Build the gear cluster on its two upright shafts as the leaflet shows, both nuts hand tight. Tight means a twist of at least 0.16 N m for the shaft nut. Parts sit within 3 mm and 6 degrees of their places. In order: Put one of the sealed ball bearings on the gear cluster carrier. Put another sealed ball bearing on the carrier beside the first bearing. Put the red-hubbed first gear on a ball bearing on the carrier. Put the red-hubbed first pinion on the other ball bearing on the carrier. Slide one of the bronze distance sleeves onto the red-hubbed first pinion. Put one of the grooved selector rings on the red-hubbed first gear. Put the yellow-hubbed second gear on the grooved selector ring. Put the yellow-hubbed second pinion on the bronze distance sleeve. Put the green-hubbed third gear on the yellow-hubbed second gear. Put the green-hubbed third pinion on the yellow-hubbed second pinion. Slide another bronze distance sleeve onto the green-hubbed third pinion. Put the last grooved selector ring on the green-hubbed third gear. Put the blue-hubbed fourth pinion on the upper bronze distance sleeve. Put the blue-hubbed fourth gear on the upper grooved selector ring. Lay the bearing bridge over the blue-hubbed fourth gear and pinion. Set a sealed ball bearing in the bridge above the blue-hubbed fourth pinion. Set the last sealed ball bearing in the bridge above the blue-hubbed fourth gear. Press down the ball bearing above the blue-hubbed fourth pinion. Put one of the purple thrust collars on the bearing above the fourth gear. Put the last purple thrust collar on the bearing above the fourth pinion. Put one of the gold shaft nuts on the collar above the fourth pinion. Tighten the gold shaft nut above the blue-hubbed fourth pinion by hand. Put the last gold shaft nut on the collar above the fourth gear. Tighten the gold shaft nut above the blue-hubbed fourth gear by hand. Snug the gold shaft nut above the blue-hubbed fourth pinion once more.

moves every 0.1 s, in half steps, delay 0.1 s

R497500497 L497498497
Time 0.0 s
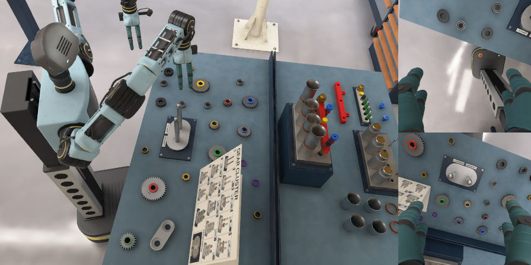C557 R490709454500600500480500598112t519434631i519566631m481566631r481434631e449676393 L434725525500600500520500402112t519566631i519434631m481434631r481566631e362685544

B499502497
B498508488
B496515476
B494523464
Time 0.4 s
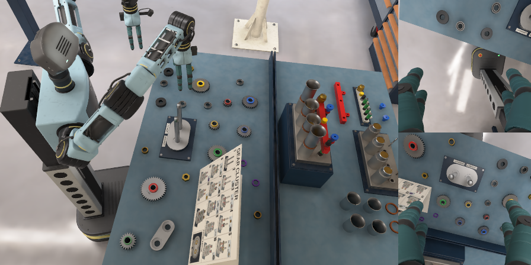C557 R490709453500600500482500598112t519434631i519566631m481566631r481434631e448676394 L436725525500600500518500402112t519566631i519434631m481434631r481566631e363685546

R497498503 B493530453
B492536443
B490541436
L500500500 B490545430
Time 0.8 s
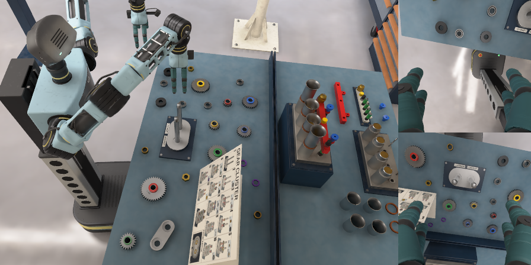C557 R486709449500600500497500600112t519434631i519566631m481566631r481434631e437676395 L444725528500600500503500400112t519566631i519434631m481434631r481566631e374685558

B490548426
B489549423
B489549423
B490548425
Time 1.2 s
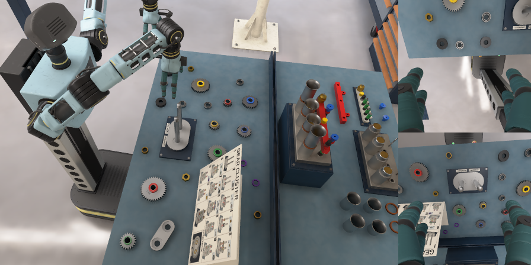C557 R480709443500600500520501598112t519434631i519566631m481566631r481434631e421676402 L457725530500600500480500402112t519566631i519434631m481434631r481566631e394685574

B490546429
B490542434
B491537442
B493531451
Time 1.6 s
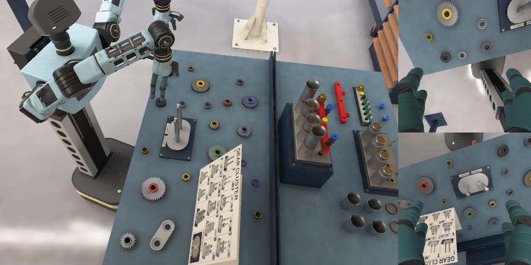C557 R474709439500600500540501592112t519434631i519566631m481566631r481434631e406676411 L469725529500600500460500408112t519566631i519434631m481434631r481566631e418685585

B494524461
B496517472
B497510485
hold
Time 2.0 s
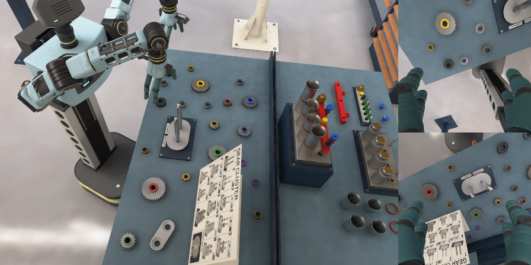C557 R470709437500600500549501587112t519434631i519566631m481566631r481434631e399676417 L475725527500600500451500413112t519566631i519434631m481434631r481566631e432685589

hold
hold
hold
hold
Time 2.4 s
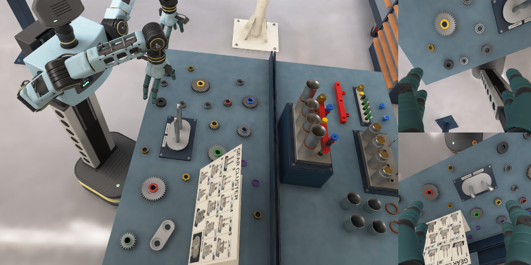C557 R470709437500600500549500587112t519434631i519566631m481566631r481434631e399676418 L474725527500600500451500413112t519566631i519434631m481434631r481566631e433685589

hold
R494504499504502502500
R487518499513504506500
R478536499526510511500e505526450
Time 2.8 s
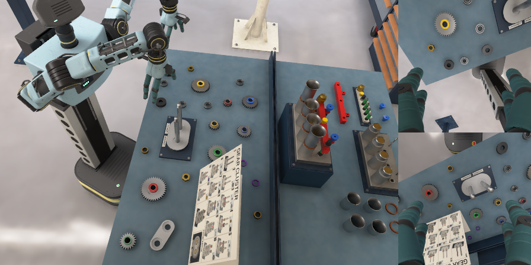C557 R470709438499600501550500587112t519434631i519566631m481566631r481434631e399676418 L475725527500600500451500413112t519566631i519434631m481434631r481566631e433685589

R469554501539516520500e503546418
R453562501554524526500e500568391
R437560498562532532500e488590370
R422548489567538536500e468614359
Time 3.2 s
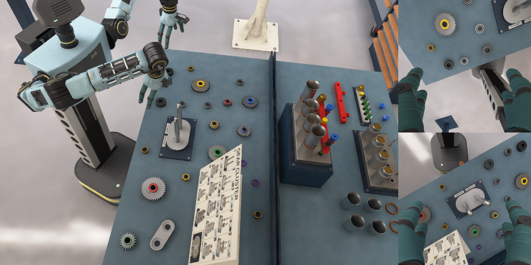C557 R464719439489596526560485579112t519434631i519566631m481566631r481434631e399682405 L475725527500600500451499413112t519566631i519434631m481434631r481566631e433685589

R408534477566544538500e446628360
R396520463562550538500e420636370
R387512448555554540500e393634387
R384508442543554541500e376624410
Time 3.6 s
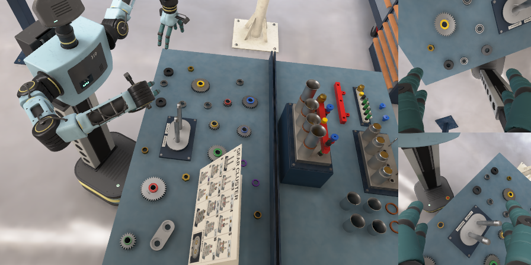C557 R448724436484575564583475550112t519434631i519566631m481566631r481434631e390703381 L475725527500600500451499413112t519566631i519434631m481434631r481566631e433685590

R385510443531554540500e372604434
R393512450521548538500e374582458 Le503498497
R407512463511542533500e386558476
R425512476505534528500e413534488
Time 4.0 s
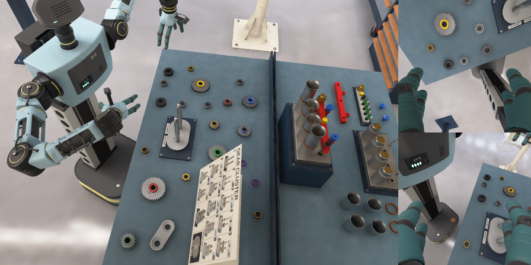C557 R429726427494559580598488517112t519434631i519566631m481566631r481434631e367722367 L474725527500600500451500413112t519566631i519434631m481434631r481566631e433686590

R447510485502522521500e441520496
R470506493501512513500
hold
hold
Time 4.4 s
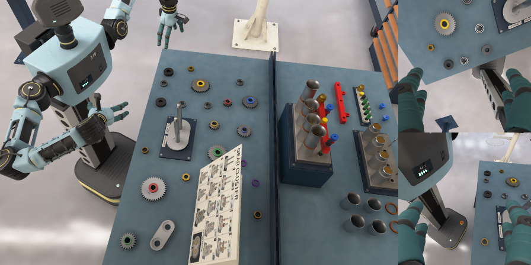C557 R421727424498557582600499502112t519434631i519566631m481566631r481434631e353727366 L474725527500600500451500413112t519566631i519434631m481434631r481566631e433686589

hold
hold
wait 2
R497500501
R495500502
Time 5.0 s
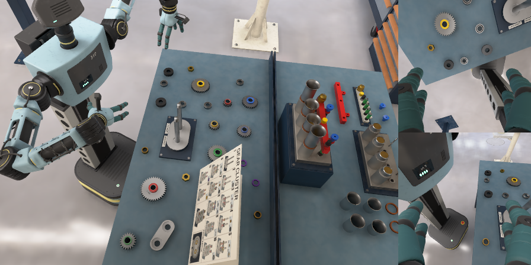C557 R421728424498557582600500503112t519434631i519566631m481566631r481434631e353727366 L474725527500600500451500413112t519566631i519434631m481434631r481566631e433686590

hold
hold
R497498501
hold
hold
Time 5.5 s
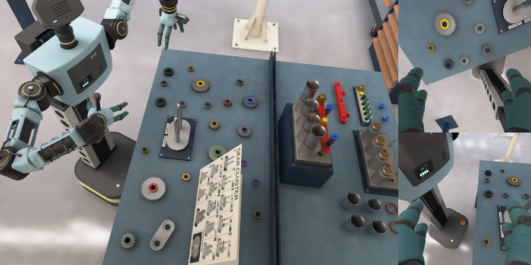C557 R420728424498557582600500503112t519434631i519566631m481566631r481434631e353727366 L475725527500600500451500413112t519566631i519434631m481434631r481566631e433686589

L496500498
L492502492495500502500
L485508480488498508500e501502503
L476512465477496516500e501504503
L464516447467494525500e502506505
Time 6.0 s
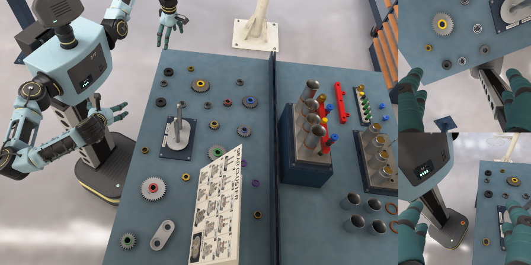C557 R420727424498557582600500503112t519434631i519566631m481566631r481434631e353727366 L474726525498600497451496413112t519566631i519434631m481434631r481566631e433686590

L453514429455490533500e506514507
L445506412445484541500e507520510
L438490398436478550500e508524512
L437472389430470563500e511528514
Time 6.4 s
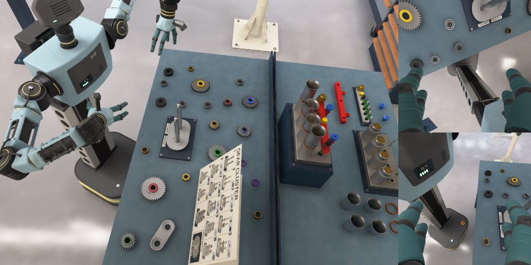C557 R420728424498557582600500503112t519434631i519566631m481566631r481434631e353727366 L466728513481594473459468415112t519566631i519434631m481434631r481566631e434687591

L444448384426458574500e513534515
L463426385424448587500e515540515
L493404392427436601500e515544515
L533392405429426615500e517548516
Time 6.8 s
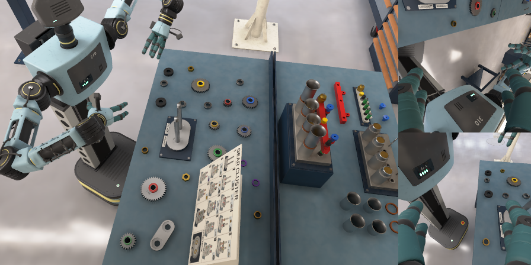C557 R420728424498557582600500503112t519434631i519566631m481566631r481434631e353727366 L456720492459561432500426433112t519566631i519434631m481434631r481566631e436692593

L581392425436414634500e519558517
L631408451443408648500e521566516
L664436476455408657500e527578514
L675466499463416658500e531582509
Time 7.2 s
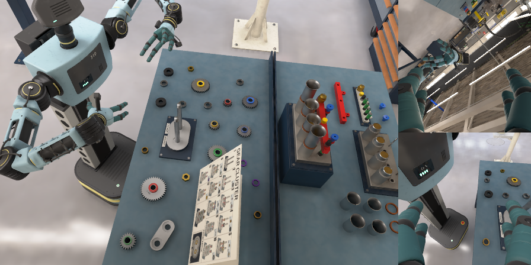C557 R420728424498557582600500503112t519434631i519566631m481566631r481434631e353727366 L467700476478500402579441482112t519566631i519434631m481434631r481566631e439701595

L663492511467426658500
L639512513470438653500
L605528505474448648500
L569538493479458642500e576580457
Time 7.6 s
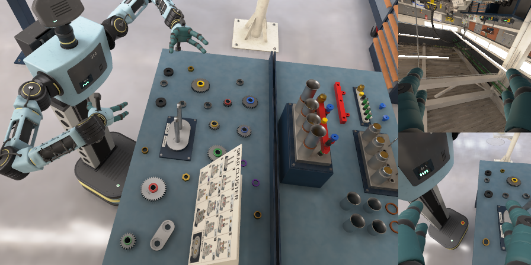C557 R420727424498557582600500503112t519434631i519566631m481566631r481434631e353727366 L498696477534487407590532529112t519566631i519434631m481434631r481566631e445714596

L531550483488464637500e578560443
L491562476497470630500e574540437
L456566472508474620500e573524429
L428564475519478609500e571506418
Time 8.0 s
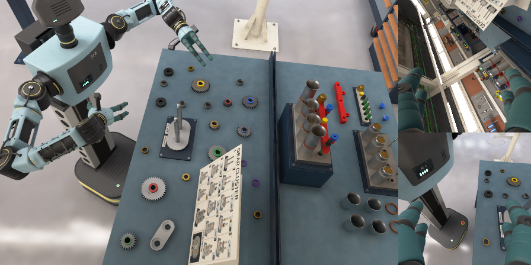C557 R420728424498557582600500503112t519434631i519566631m481566631r481434631e352726366 L507706475554519418527588538112t519566631i519434631m481434631r481566631e457726587

L411558485531478597500e567494418
Re503502499 L403554501543478587500e559482417
L402552520551480582500e550472422
Re502502501 L409550537558482582500e536466428
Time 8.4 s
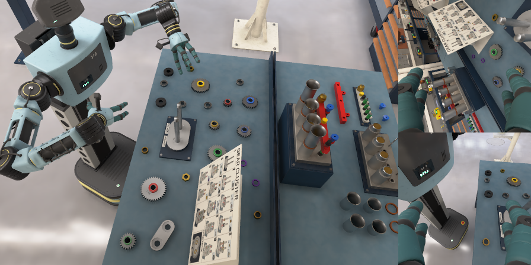C557 R420728424498557582600500503112t519434631i519566631m481566631r481434631e353727366 L493718472539561431466579551112t519566631i519434631m481434631r481566631e468726574

Re500502500 L425544546553486583500e524468451
L446534542541492581500e512478473
L469522535526494575500e503488493
L484512526512494567500e498496504
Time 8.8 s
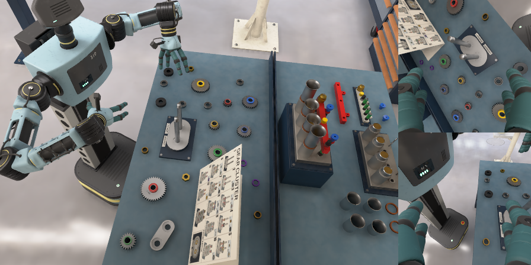C557 R420728424498557582600500503112t519434631i519566631m481566631r481434631e353727366 L479727479506590458432535564112t519566631i519434631m481434631r481566631e473721565

L496504520503494554500e496500509
L499500513497494542500e496502509
L501498507496496529500e497502507
L500498504499498517500
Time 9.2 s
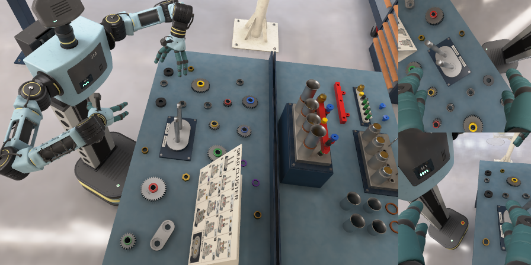C557 R420727424498557582600500503112t519434631i519566631m481566631r481434631e352726366 L476728483475589462422505563112t519566631i519434631m481434631r481566631e472720566

L499498502
hold
hold
hold
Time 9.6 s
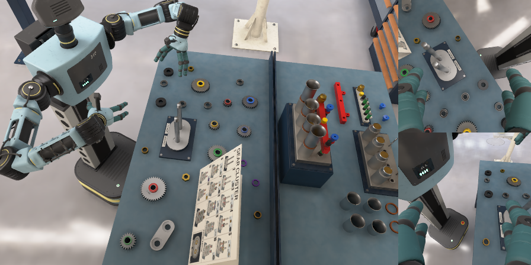C557 R420728424498557582600500503112t519434631i519566631m481566631r481434631e352726366 L476728483469587461422499562112t519566631i519434631m481434631r481566631e472720566

hold
hold
hold
L497498503
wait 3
L501514507495504502500
L509532515490510509500t500494500i500506500m500506500r500494500
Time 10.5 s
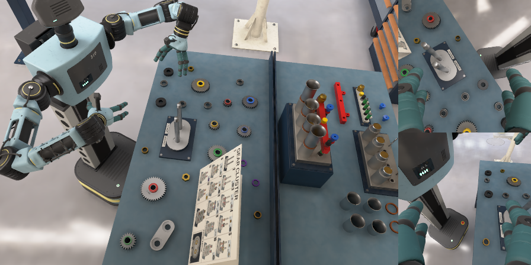C557 R420728424498557582600500503112t519434631i519566631m481566631r481434631e352726366 L476728484469587461422500562112t519566631i519434631m481434631r481566631e472720567

L524564530482520516500t500488500i500512500m500512500r500488500
L538590543474528524500t500488500i500512500m500512500r500488500
L549612552472532529500t500489500i500511500m500511500r500489500
L552624556472532529500t500489500i500511500m500511500r500489500
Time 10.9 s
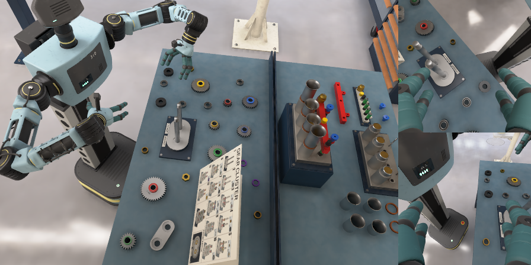C557 R420727424498557582600500503112t519434631i519566631m481566631r481434631e352726366 L481740489454577456431500572092t519554631i519445631m481445631r481555631e469725572

L544632550477530527500t500489500i500511500m500511500r500489500
L534638541481526522500t500489500i500511500m500511500r500489500
L523642532487522520500t500490500i500511500m500511500r500489500e511546470
L515646524490520517500t500496500i500504500m500504500r500496500
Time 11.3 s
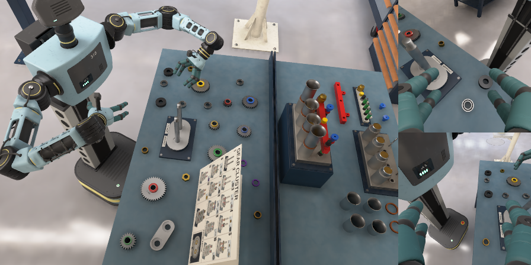C557 R420728424498557582600500503112t519434631i519566631m481566631r481434631e352726366 L489763497434561456444500583067t519540631i519458631m481458631r481542632e468734573

L508642517492516514500t500496500i500504500m500504500r500496500
L503632512493514512500t500499500
L499604506496510509500t500495499i500508499m500508499r500492499
L498572504498508505500t500498499i500502499m500502499r500498499
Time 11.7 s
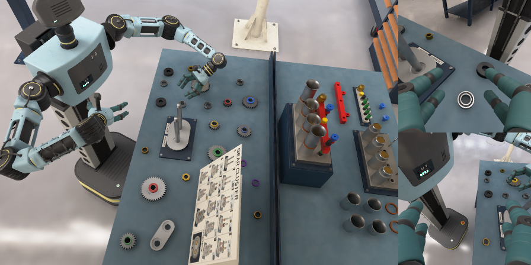C557 R420727424498557582600500503112t519434631i519566631m481566631r481434631e353727366 L490787500424551459453500588057t519536631i519463631m481462631r481537632e469743566

L496538500t500494499i500509499m500509499r500491499
Lt500502500i500499500m500499500r500501500
L497502501
hold
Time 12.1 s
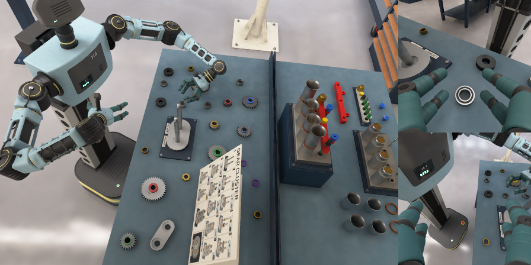C557 R420727424498557582600500503112t519434631i519566631m481566631r481434631e353727366 L490794501422549461455500589049t519533631i519468631m481468631r481532631e470748561

hold
hold
hold
L495508498
L491518496
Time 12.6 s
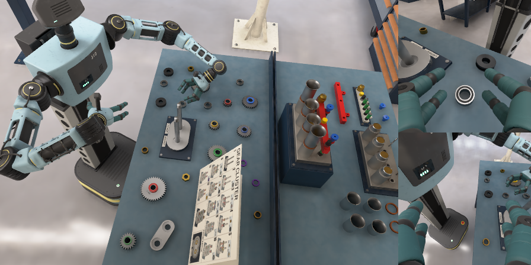C557 R420728424498557582600500503112t519434631i519566631m481566631r481434631e353727366 L490794501422550461455500589054t519535631i519465631m481465631r481535631e470747561

L484536493
L480550491
L478552490
L482546492501500498500t500494500i500506500m500506500r500494500
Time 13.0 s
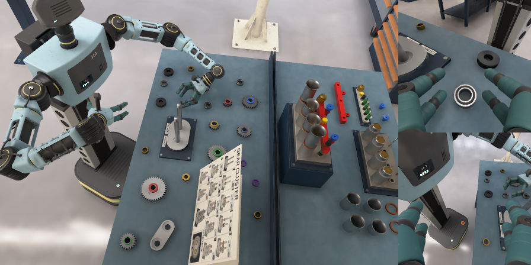C557 R420728424498557582600500503112t519434631i519566631m481566631r481434631e353727366 L488801499422550461455500589054t519535631i519465631m481465631r481535631e469750560

L485532495t500488500i500512500m500512500r500488500
L490520498t500488500i500512500m500512500r500488500
Lt500488500i500512500m500512500r500488500
Lt500501500i500501499m500502499r500497499
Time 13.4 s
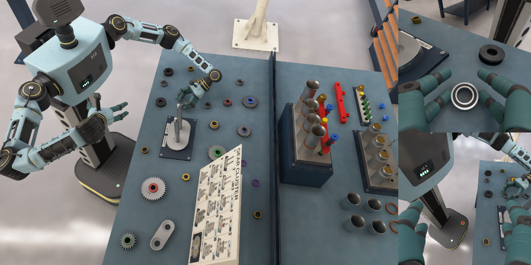C557 R420727424498557582600500503112t519434631i519566631m481566631r481434631e353727366 L486807498423550461455500589032t519524631i519475631m481473631r481527631e468752559

Lt500500499i500504498m500508497r500492497
Lt500497497i500508496m500514495r500486495
Lt500494497i500511496m500516495r500484495
Lt500495499m500515496
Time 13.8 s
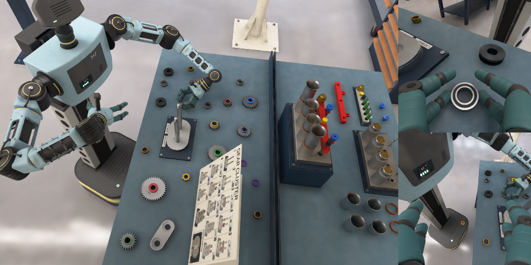C557 R420728424498557582600500503112t519434631i519566631m481566631r481434631e353727366 L486807498423550461455500589022t519520629i519482629m481474631r481527631e468752559

Lt500498500i500504499
Li500501500
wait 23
L498490499
L498476499502498501500e504486506
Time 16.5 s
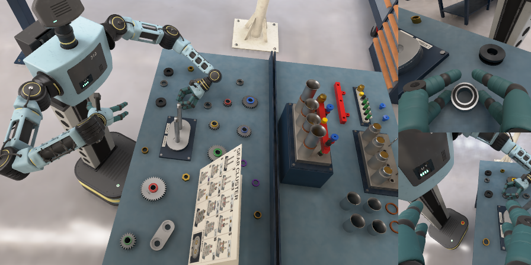C557 R420728424498557582600500503112t519434631i519566631m481566631r481434631e353727366 L486807498423550461455500589013t519517628i519488627m481474631r481526631e468752559

L497446492500492500500e502474525
L496418485500484500500
L497392472500472500500
L496376459499462502500
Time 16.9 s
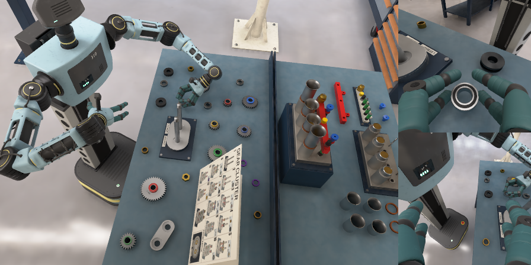C557 R420728424498557582600500503112t519434631i519566631m481566631r481434631e353727366 L486799497425551458451499587013t519517628i519488627m481474631r481526631e468749564

L495370447499456502500
L494368438497454501500
L494372430497452501500
L495376421497450501500e493460525
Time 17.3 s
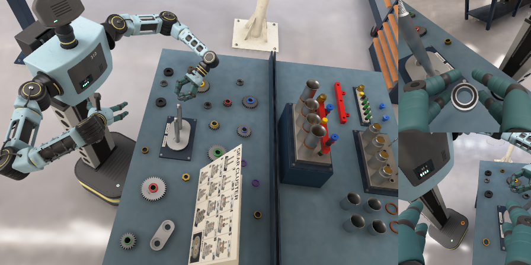C557 R420727424498557582600500503112t519434631i519566631m481566631r481434631e353727366 L485778488437551442432499573013t519517628i519488627m481474631r481526631e466741573

L495384412497446501500
L494394405497442501500
L493418403497438501500
L492442405497436501500
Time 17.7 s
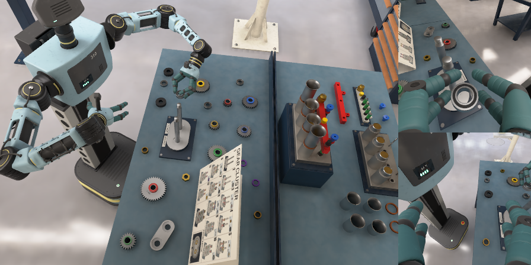C557 R420728424498557582600500503112t519434631i519566631m481566631r481434631e353727366 L485758472458552425412499548013t519517628i519488627m481474631r481526631e465735577

L494466425496446500500
L494482449496460500500
L496492474496478500500
hold
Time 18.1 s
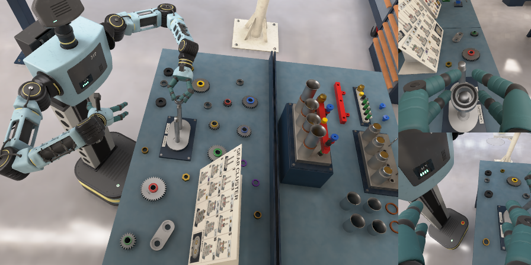C557 R420728424498557582600500503112t519434631i519566631m481566631r481434631e353727366 L485751458485551416402499517013t519517628i519488627m481474631r481526631e466733575

L499498497498496499500
hold
L497498501
hold
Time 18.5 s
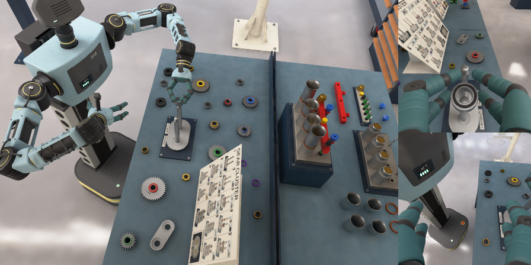C557 R420728424498557582600500503112t519434631i519566631m481566631r481434631e353727366 L485750456489550414401499513013t519517628i519488627m481474631r481526631e466733575

hold
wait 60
L497506501
L497514501
L497528501
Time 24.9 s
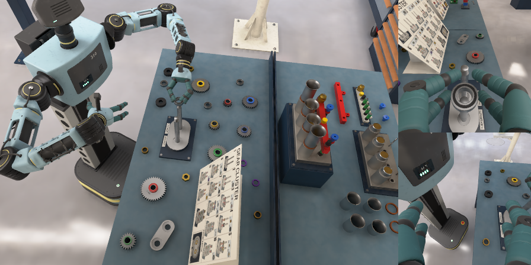C557 R420728424498557582600500503112t519434631i519566631m481566631r481434631e353727366 L485750456489550414401499513013t519517628i519488627m481474631r481526631e466733576

L497538501
L497548501
L497556501
L497572503
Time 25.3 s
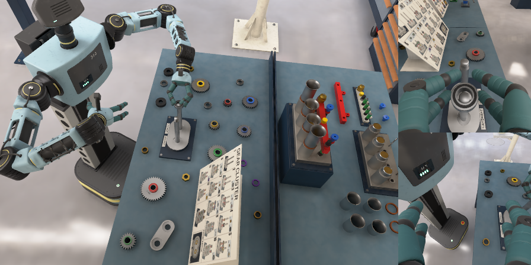C557 R420728424498557582600500503112t519434631i519566631m481566631r481434631e353727366 L485757456489550414401499513013t519517628i519488627m481474631r481526631e466734576

L497590501
L497606501e499526493
L498616499
L497620501
